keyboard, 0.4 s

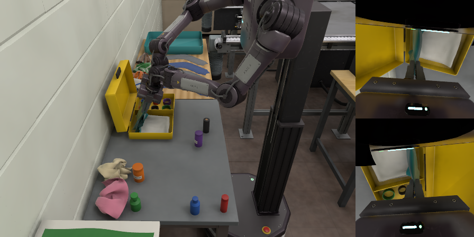R -168 764 1231, -36 93 1, -93 -36 3, 3. L -171 765 1128, -36 93 1, 93 36 -3, 4. Base. Camera 905, -1 59 81, 100 2 0

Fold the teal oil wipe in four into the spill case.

R> d19 f12 s1 l3 x2 L> d19 f12 s1 l3 x1
